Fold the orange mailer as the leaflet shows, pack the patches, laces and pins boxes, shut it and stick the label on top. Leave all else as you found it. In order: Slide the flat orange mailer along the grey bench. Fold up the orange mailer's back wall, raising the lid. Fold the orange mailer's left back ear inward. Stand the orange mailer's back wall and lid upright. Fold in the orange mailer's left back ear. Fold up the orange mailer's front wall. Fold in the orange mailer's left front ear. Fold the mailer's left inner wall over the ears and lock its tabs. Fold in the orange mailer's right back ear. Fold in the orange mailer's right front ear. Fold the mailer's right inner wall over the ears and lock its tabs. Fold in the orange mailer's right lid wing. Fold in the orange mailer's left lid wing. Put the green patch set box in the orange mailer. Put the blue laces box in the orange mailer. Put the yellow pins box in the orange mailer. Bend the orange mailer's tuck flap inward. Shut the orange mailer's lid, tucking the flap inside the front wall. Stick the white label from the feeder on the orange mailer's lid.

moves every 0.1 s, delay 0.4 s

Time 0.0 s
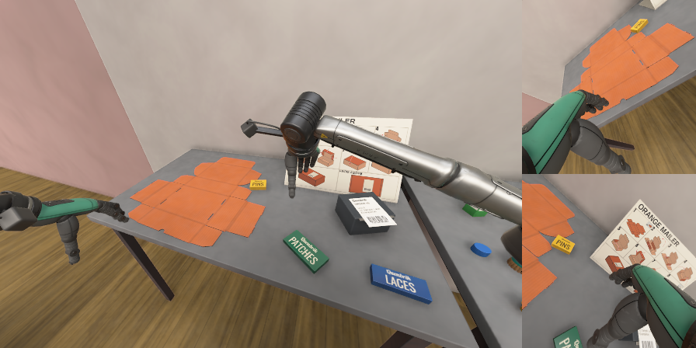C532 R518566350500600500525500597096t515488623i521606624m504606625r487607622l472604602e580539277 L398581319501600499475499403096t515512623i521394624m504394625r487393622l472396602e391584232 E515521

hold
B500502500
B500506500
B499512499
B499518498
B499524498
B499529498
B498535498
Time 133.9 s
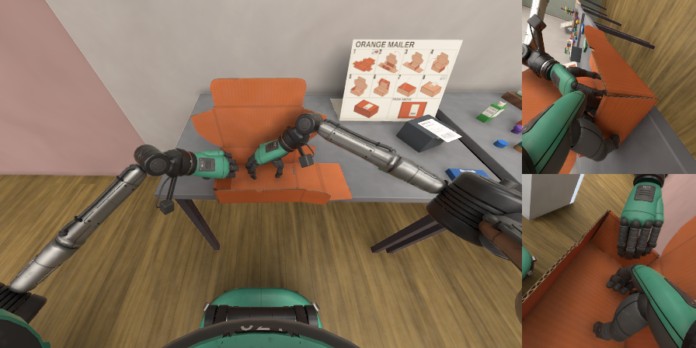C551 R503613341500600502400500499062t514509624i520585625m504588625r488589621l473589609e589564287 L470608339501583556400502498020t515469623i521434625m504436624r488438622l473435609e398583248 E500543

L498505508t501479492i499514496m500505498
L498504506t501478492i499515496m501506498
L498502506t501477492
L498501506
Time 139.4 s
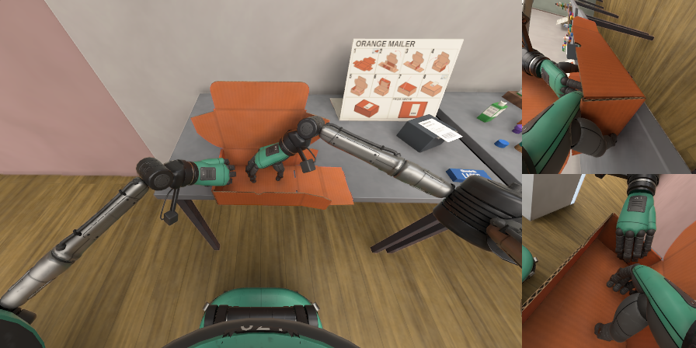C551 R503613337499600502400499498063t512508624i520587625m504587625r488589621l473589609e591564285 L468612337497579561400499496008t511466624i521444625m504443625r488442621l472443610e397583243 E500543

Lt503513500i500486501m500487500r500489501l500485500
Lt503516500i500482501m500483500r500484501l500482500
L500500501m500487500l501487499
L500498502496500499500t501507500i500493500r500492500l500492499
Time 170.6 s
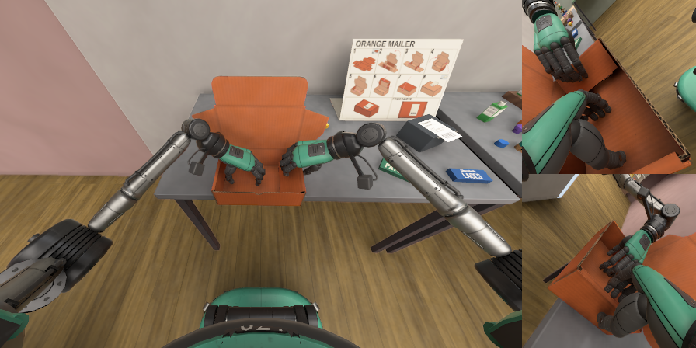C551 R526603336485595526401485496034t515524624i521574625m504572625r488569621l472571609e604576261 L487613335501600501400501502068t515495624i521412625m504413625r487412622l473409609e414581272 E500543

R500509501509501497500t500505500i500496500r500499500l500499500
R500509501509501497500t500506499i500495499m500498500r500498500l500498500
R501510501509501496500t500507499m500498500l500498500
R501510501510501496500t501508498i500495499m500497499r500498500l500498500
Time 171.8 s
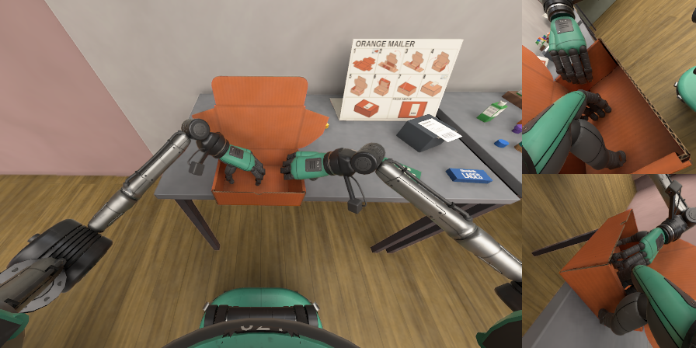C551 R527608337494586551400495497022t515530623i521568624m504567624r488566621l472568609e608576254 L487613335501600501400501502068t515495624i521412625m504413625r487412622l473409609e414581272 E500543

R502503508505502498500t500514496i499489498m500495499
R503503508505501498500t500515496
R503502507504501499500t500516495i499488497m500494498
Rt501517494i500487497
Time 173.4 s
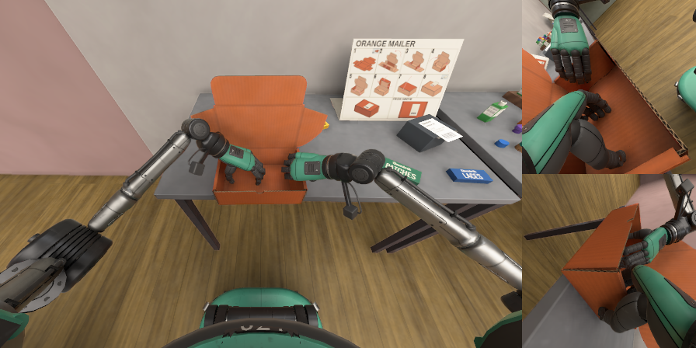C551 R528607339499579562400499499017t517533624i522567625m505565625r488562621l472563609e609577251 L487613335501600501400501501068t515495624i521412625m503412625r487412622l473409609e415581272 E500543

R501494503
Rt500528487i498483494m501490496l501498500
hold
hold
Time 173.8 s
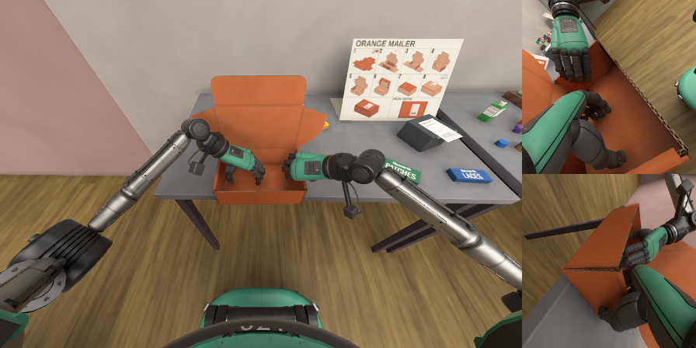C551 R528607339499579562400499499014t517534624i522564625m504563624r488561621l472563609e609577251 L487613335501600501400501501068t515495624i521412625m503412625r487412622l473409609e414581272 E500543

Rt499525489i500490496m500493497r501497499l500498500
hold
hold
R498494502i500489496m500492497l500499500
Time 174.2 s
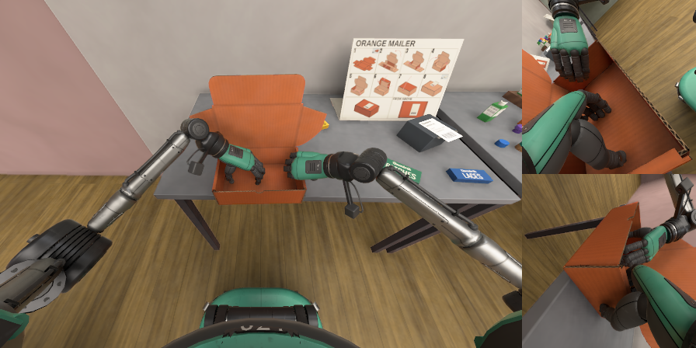C552 R529607339499579562400499500004t517539622i520557623m505558623r488559620l473561609e609576251 L487612335502600501400502501068t515495624i521412625m503413625r487412622l473409609e414581272 E500543

R497493502
R497493501
R498494501t498526488m500492497l501498499
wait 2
R498499501t497521491i500492497m500493497r500498500l500499500
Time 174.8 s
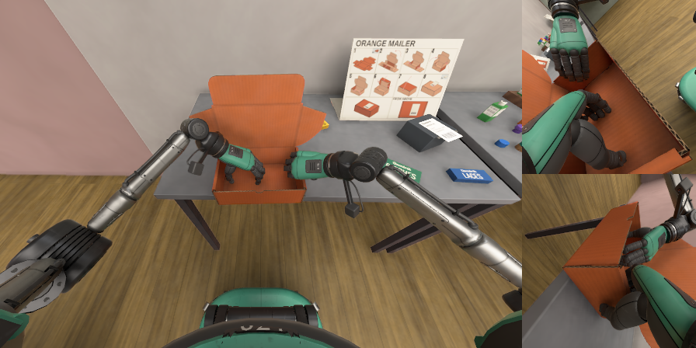C552 R529606339500579562400500500004t517539623i521557623m505558624r488559620l473559609e609576251 L487612335502600501400502501068t515495624i521413625m503413624r487412622l473409609e414581272 E500543

R498502501t496516493i500494498m500494497r500499500l500500501
R498505501t495513495i500496499m500495498
R498506501t495511496i499497500m500496499l500499500
R498508501t495510497i500498500m500497499l500498499
R498511501t496509497i500499500
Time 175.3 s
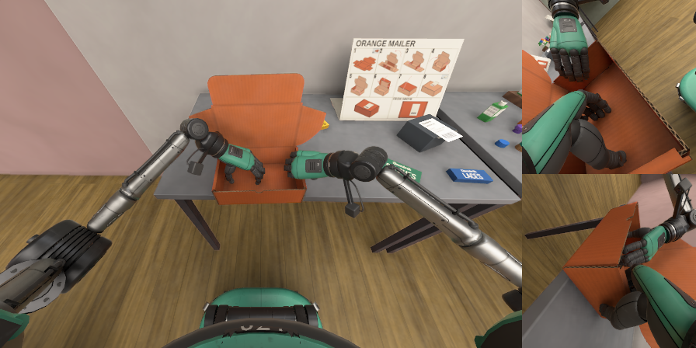C551 R528606339500579562400500500004t517538623i521557624m505558624r488559620l473559609e609576251 L487612335502600501400502501068t515495624i521412625m503413625r487412622l473409609e414581271 E500543

R499513502t498509497
R499513502t502509498r499501501l500501500
R499513501t504508498m500498499
R499514501t505509497i500500499
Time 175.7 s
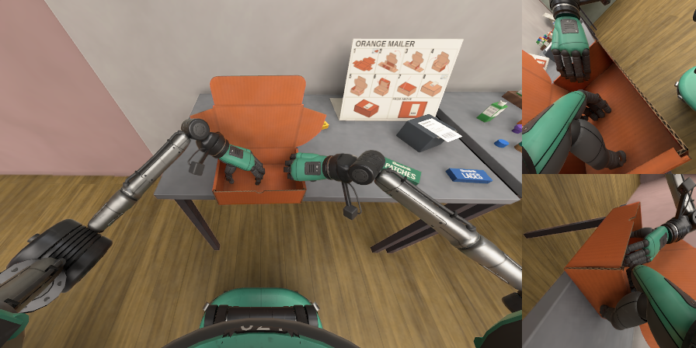C551 R528608339499578563400499500005t514537624i521557624m504558624r488559620l473558609e609577251 L487613335501600501400501501068t515495624i521412625m503413625r487412622l473409609e414581272 E500543

Rt506509497r500499500
Rt506510497i500499500m500500501
hold
hold
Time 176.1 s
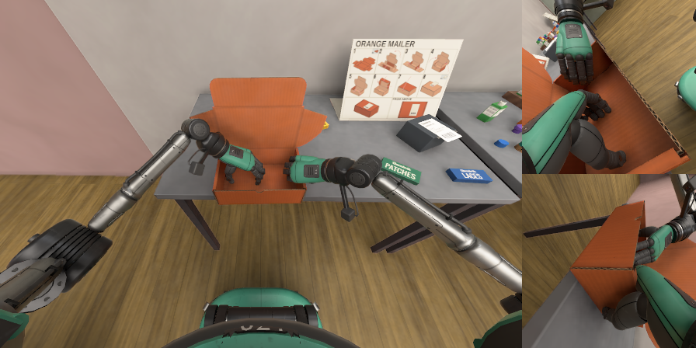C551 R528611340499578563400499500006t510536624i521557624m504557624r488560621l473559609e608578250 L487613335501600501400501501068t515495624i520412625m503413625r487412622l473409609e414581272 E500543

hold
R499505501 L499504499
R499500502 L499498500
R499499506t505511497i500498499m500498499 L499495507t501499500
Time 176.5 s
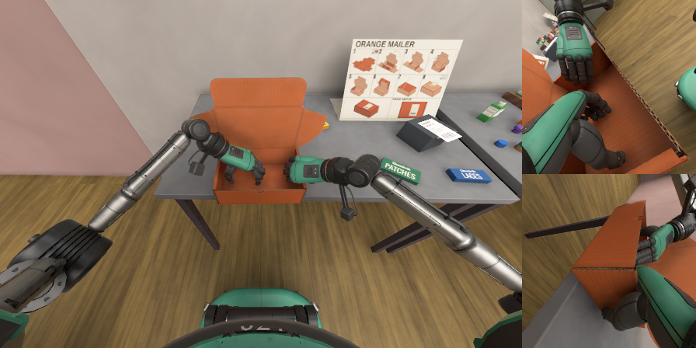C551 R528611340499578562400499500006t511536623i521557624m504558625r488559621l473559609e608578251 L487613335501600501400501501068t514495624i520412625m503412625r487412622l473409609e415581272 E500543

R499499509501501500500 L500493515
R500500514t502508498r500499500 L501495523t500501500i500499500
R500500518500502500500t502509497i499497499m500497499 L501499528t500501500
R501500520500502500500r500498499 L501502531
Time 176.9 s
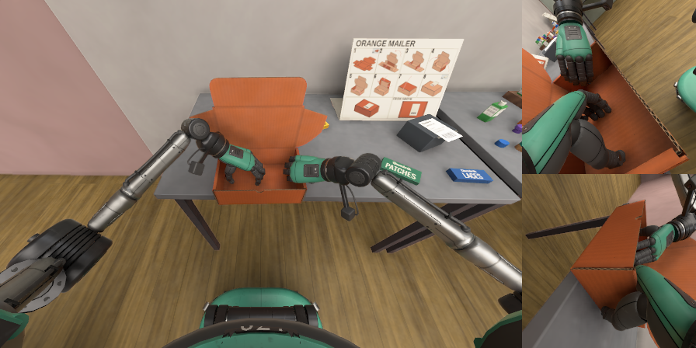C552 R528611339500579562400499500006t512536624i521557624m504558625r488559621l473559609e608577250 L487612334501600500400501501066t514494624i521413625m503412625r487412622l473409609e414581272 E500543

R500500519500502500500 L501502529
R500500511t502509497 L501502518
R500500504501501501500
Rt501508498i500498500r500499500 L500500500
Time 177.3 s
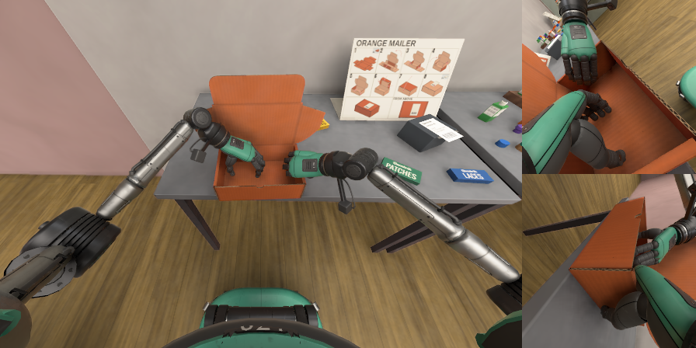C552 R528611345501579562400500502006t513537624i521558624m504558625r487559622l473559609e606578254 L487611343501600500400501502067t515494624i521412625m504412626r487412622l473409609e419578277 E500543

R500500499t501506499i500499500m500498499
R500500499500500500500
Rt501506498
hold
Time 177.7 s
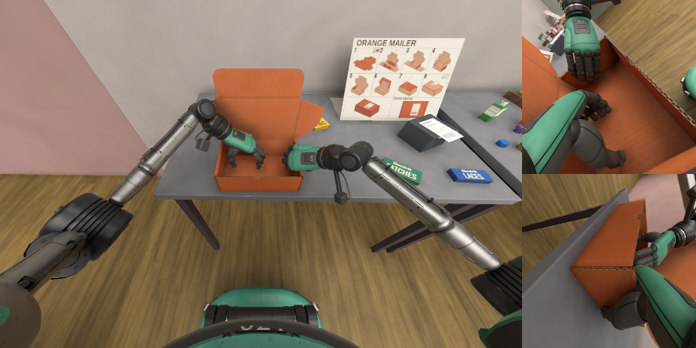C552 R528611350502579562400500504006t513537624i521557624m504558625r487559621l473559609e603579256 L488612350501600500400501502067t515494624i521412625m504412626r487412622l472409609e424575282 E500543

Rt500506498 L499499499
Rt500507498i500498499
hold
hold
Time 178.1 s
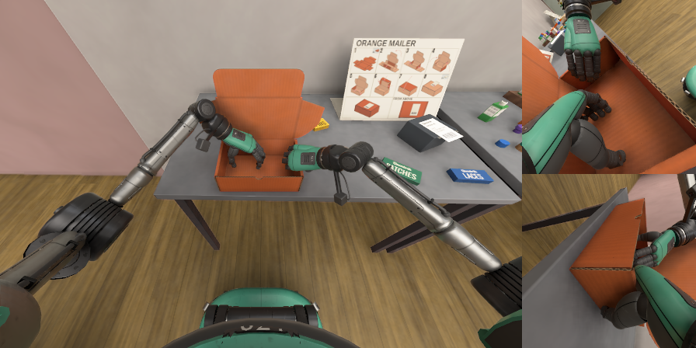C552 R528611350502579562400499504006t512537624i521558625m504558625r487559622l473559609e603579256 L488611350501600500400501502067t515494624i521412625m504412626r487412622l472409609e423576282 E500543

B500496500
Rm500497499 B500486499
B500472499
B500459499
B500450498
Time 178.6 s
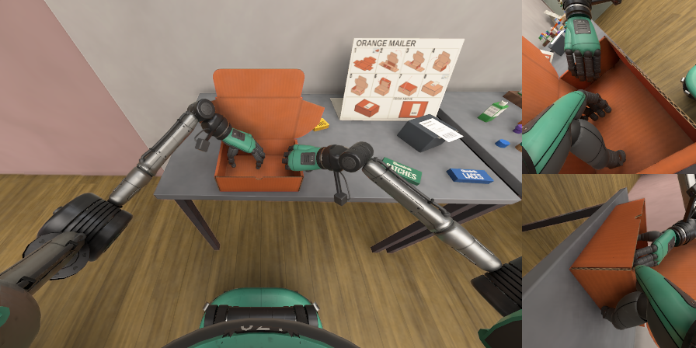C552 R528611350502579562400499504006t512537624i521558624m504558625r487559622l473559609e603579256 L487611350501600500400501502067t515494624i521412625m504412626r487412622l472409609e423576282 E500543

B499448498
B499452498
B500461499
B500474499
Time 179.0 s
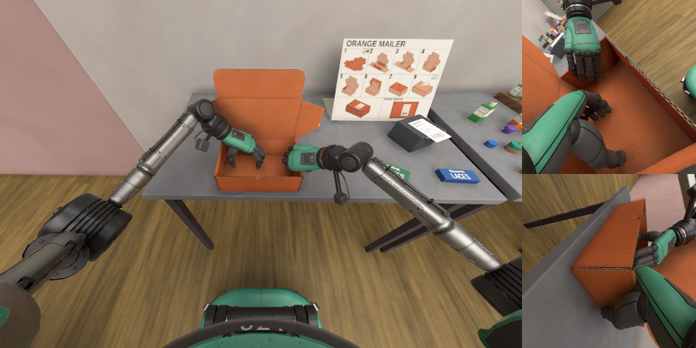C552 R528611350502579562400500504006t512537624i521558624m504558625r487559622l473559609e601579256 L487611350501600500400501502068t515494624i521412625m504412626r487412622l472409609e421576282 E500543

hold
hold
Rt500508498
Rt500507498
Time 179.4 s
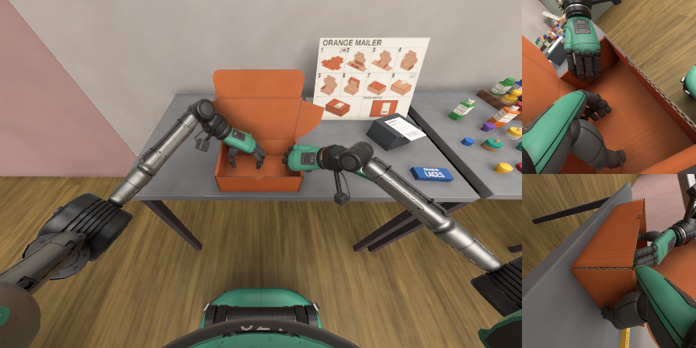C552 R528611350502579562400499504006t512537624i521558624m504558625r487559622l473559609e601579256 L487611350500600500400500502068t515494624i521412625m504412626r487412622l473409609e421576282 E500543

hold
hold
R500500500
hold
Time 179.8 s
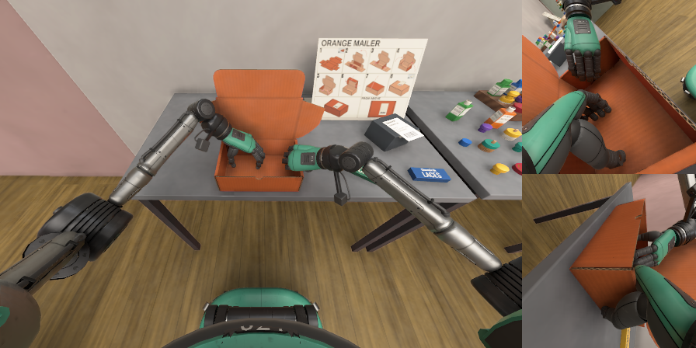C552 R529611350502579562400500504006t512537624i521558624m504558625r487559621l473559609e604579256 L488611350501600500400501502068t515494624i521412625m504412626r487412622l473409609e424576282 E500543

hold
hold
R500500500500500500500
L499503499
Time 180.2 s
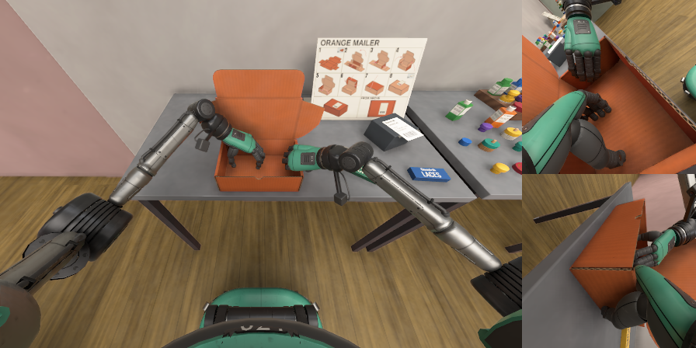C552 R528611350502579562400499504006t512537624i521558624m504558625r487559621l473559609e603579256 L487611350501600500400501502068t515494624i521412625m504412626r487412622l473409609e423576282 E500543

L498507499
L498510499500499500500
L498510499
R500500500 L498510499
L498510499
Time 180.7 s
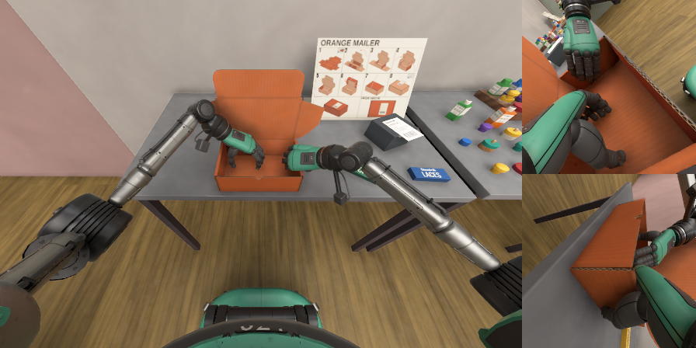C552 R528611350502579561400500504006t512537624i521558624m504558625r487559621l473559609e603579257 L487612350501600500400501502068t515494624i521412625m504412626r487412622l472409609e423576282 E500543

Rt500508498r501498499 Lt501500501
Rt500509497i500497500
Rt500508498i500498500 Lt502500501
R500497500t500502499i500499499m500499499r499500500
R500495500t500499500i500501499m500501500r499501500l500501500 Lt502501500
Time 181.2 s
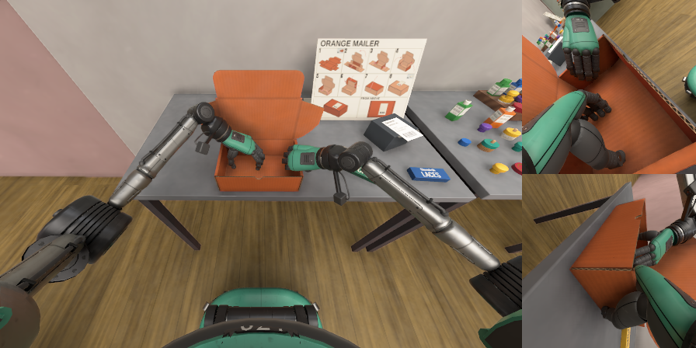C551 R528611350502579562400500504006t511537624i521558624m504558625r487559622l473559609e603579257 L487613350501600501400501501068t514494624i521412625m504412625r487412622l473409609e423576282 E500543

R500494501t500498500i500501500m500501500r500502500l500502500 Li500500501
R500495501t500498500i500502500m500502500r500502500l500503500
Rt500498500i500503500m500503500r500503500l500503500 Lm499500501
Rt501493500i500506500m500505500r500505500l500507500
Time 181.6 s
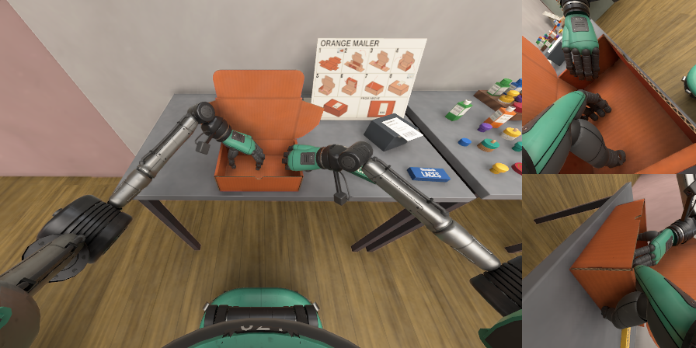C551 R528610350502579561400500504007t511536624i521558624m504559625r487559621l473559609e603579257 L487613350501600501400501501067t514494625i521412625m504412625r487412622l473410609e423576282 E500543

Rt502488500i500512501m500510500r500510500l500510500
R500499502499500500500t503484500i500517501m500514500r500510500l499515500 Lt503501500
R500496503493499501500t502485500i500516501m500514500r500511500l500512500
R500492503486498503500t502490500i500508500r500510500l500508500 Li500500499
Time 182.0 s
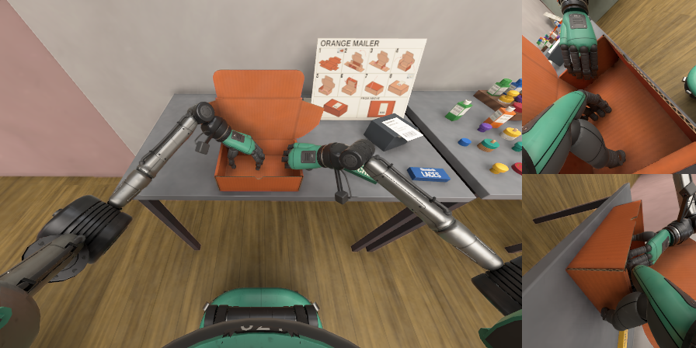C551 R528609350502579562400500504013t511534624i521561624m504562625r487562621l473563609e604579257 L487613350501600501400501501067t514494624i521412626m504412625r487412622l473409609e423576282 E500543

R501489504481497504500l500505500
R501488504480496504500
R500489504480496503500m500501500
R500487503480497503500
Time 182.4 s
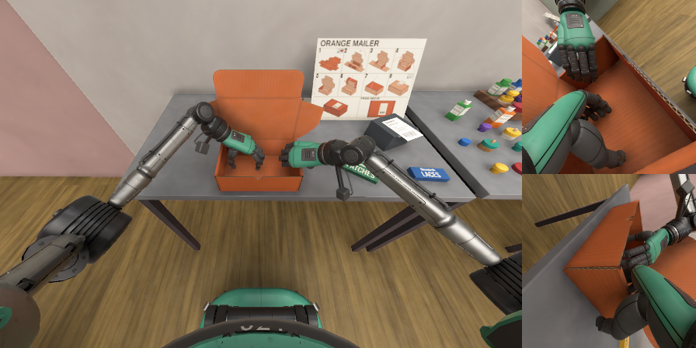C551 R528608350502581559400499504044t514518624i521578626m504576625r487574622l472578609e603578259 L487613351502600501400502501067t514494624i521412626m504412625r487412622l473410609e423576282 E500543

R499476497481499500500 Lt504501501
R499465492482500497500t500498500i500502500m500502500r500503500l500503500 Lm499499502
R501465490484504498500i500503500m500503500
R504473493487508502500t500498500i500502500m500502500
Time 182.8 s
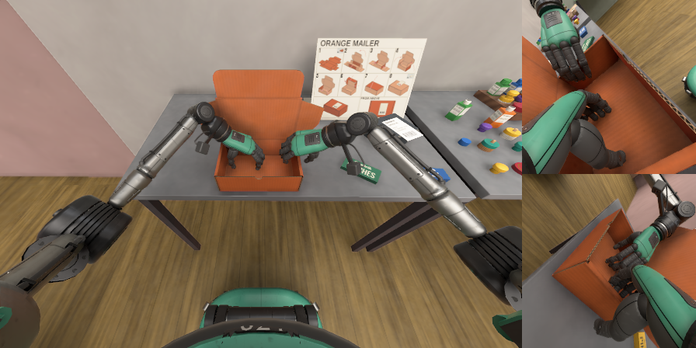C551 R528604350494595532400494499052t515513624i521580625m504580625r487580621l472583609e599575268 L487613350501600501400501501068t514495624i521412625m504412625r487412622l473409609e423576282 E500543

R508485496490513505500 Lt504501500
R510492499492515508500
R510496499492516509500 Lm499498501
R510496500493516509500
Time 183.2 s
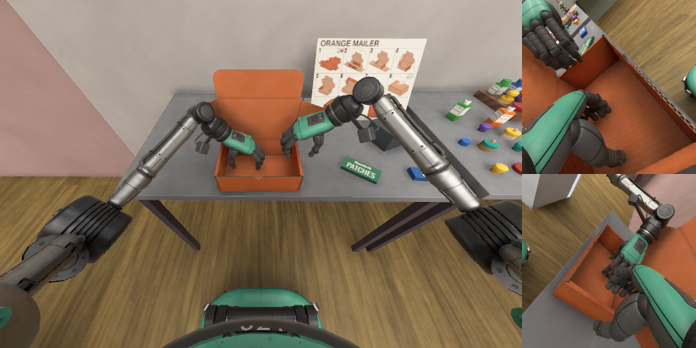C551 R528592346496599511400496501055t515512624i521582625m504582625r487583621l472585609e596570277 L487612350501600501400501502067t515494625i521412625m504412625r487412622l472410609e423576282 E500543

R509496500493517509500
R510496500493517510500
R510496500493516510500
R510496499493516509500 Lm499498500
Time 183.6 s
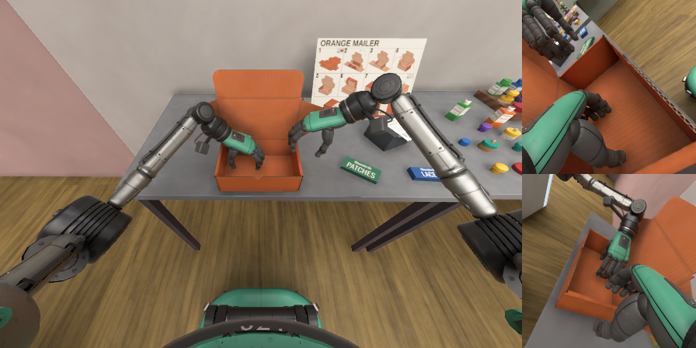C551 R532587344486599499404487524057t515511624i521583625m504583625r487583621l472586609e599570274 L487612350502600501400502502067t515494625i521412625m504412626r487412622l473409609e423576282 E500543

R510496499493516509500 Lt505502499
R510496499493516509500
R509496499492516509500 Lt505502500
R509496499492516509500
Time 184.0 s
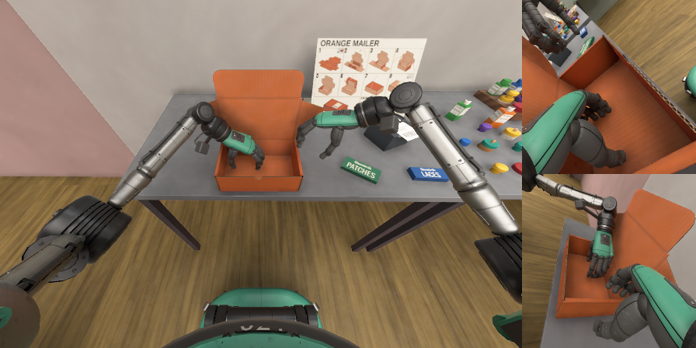C551 R536585344471596494415477548057t515511624i521583625m504583625r487583621l472586609e604572267 L487612350501600501400501502067t515494625i521412625m504412626r487412622l473409609e423576282 E500543

R510496499493516510500 Li500500501
R510497499493516510500
R510497498493516509500 Lt503501501m499498502
R510497498493516509500 L498510499t502500500
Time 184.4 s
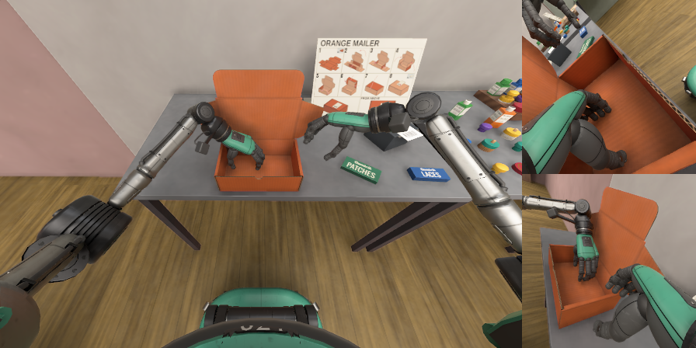C551 R539583343458590492432474568057t515511624i521583625m504583625r487583621l472586609e608573259 L487613350501600501400501501068t516495624i521412625m504412625r487412622l473410609e423576282 E500543

R510496498493516509500 Lt501500500m500499501
R509496499493516509500 Li500499500
R509496499493516509500
R509497498493516509500 Lt500500501
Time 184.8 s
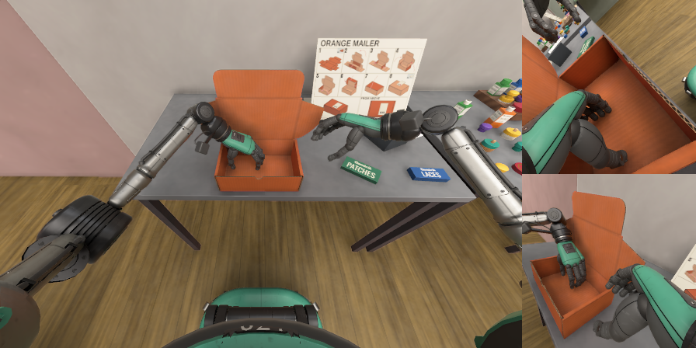C551 R543581342446584494450473583057t515511624i521583625m504583625r487583621l472586609e612573251 L487613350502600501400502501068t517495624i521412626m504411625r487412622l472410609e423576282 E500543

R509497498493516509500
R509497498492516510500
R509497498492516510500
R508497498493516509500 Lt499500500
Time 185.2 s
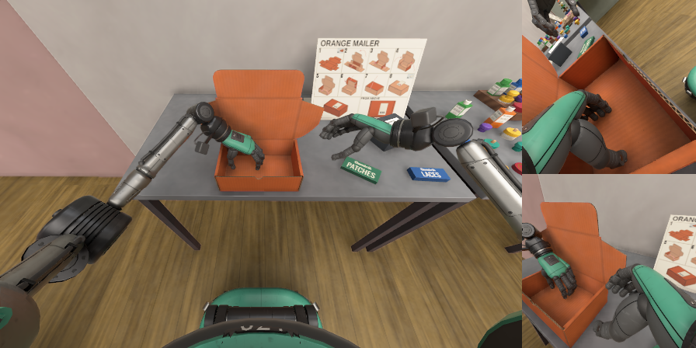C551 R547579341433575501477478595057t515511624i521583625m504583625r487583621l472586609e614572243 L487613350502600501400502501069t517495624i521412626m504411625r487412622l473410609e423576281 E500543

R508497499493516509500 Li500499499
R507497502493515509500 Lm500500501
R505499513494510509500e499502504
R502501525496503507500e498501520 Lt498500499
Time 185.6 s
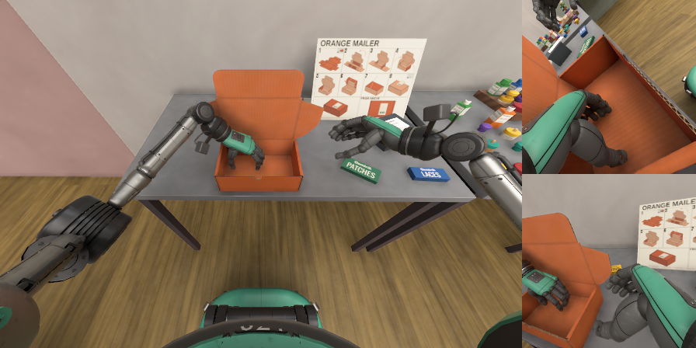C551 R550577340425565510502487599057t515511624i521583625m504583625r487583621l472586609e616572236 L487612350501600501400501501068t517495625i521412626m504411625r487412622l473409609e423576282 E500543

R501504541499495506500e492504538 Li500501500
R499506552501490505500e482510552
R497507558502487505500 Lm501500501
R495508560502486505500 Lt498499500
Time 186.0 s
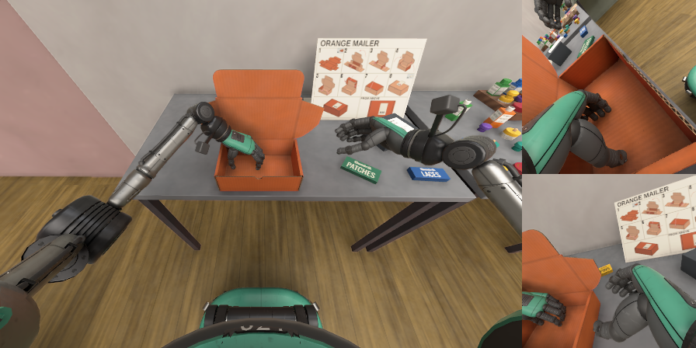C551 R553575343420557518520497598057t515511624i521583625m504583625r487583621l472586609e615573232 L487612351501600501400501501069t516495625i521411625m504411625r487412622l473410609e423576282 E500543

R494507559502486505500
R493507556502487504500 Lt497499500
R488506546502490503500
R481505534502492503500 Lm500501501
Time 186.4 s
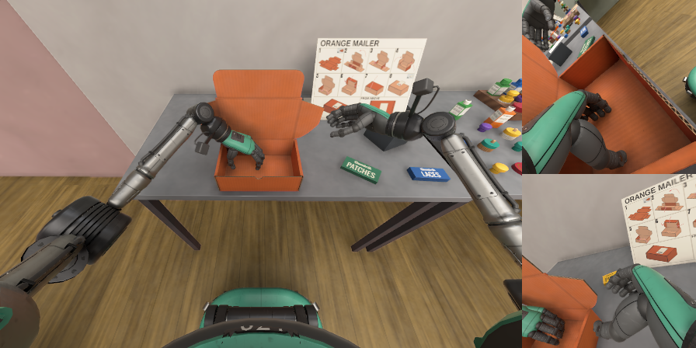C551 R552577363414550506506497600057t515511624i521583625m504583625r487583621l472586609e609576252 L487613350502600501400502501069t516495624i521412625m504411625r487412622l473409609e422577281 E500543

R472504515502495502500 Lt496498501
R466502499
R477502481502500499500
R495502468503501500500
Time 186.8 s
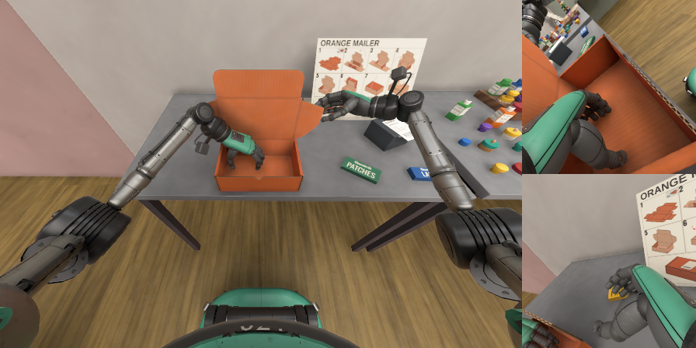C552 R548579382411545492489495599057t515511624i521583625m504583625r487583621l472586609e593573277 L487613350502600501400502501069t516495624i521412625m504411625r487412622l473410609e422577281 E500543

R500503462503501500500 Lt496498500
R491501463501500500500
R477498471498499500500
R466494481496499501500t502501500i500498500m500498500r500498500l500498500e505503490 Lt496498500
